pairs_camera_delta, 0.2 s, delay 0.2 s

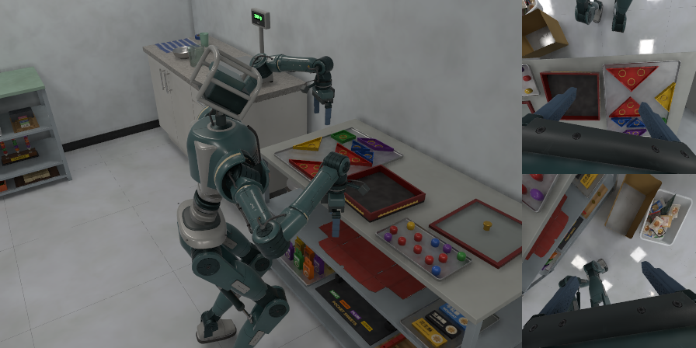R 231 149 1472, 4 86 51, -7 51 -86, 110. L 246 -233 1882, 4 86 52, -25 -49 83, 110. Base. Camera 1118, -5 -85 -52

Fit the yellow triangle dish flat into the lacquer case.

R: position x=-1 y=+1 z=-1 rotation rx=+0.1 ry=+0.0 rz=-0.1 | L: position x=-1 y=+0 z=-1 rotation rx=+0.1 ry=+0.1 rz=-0.1 | base forward=+16 left=+8 turn_left=-0.4
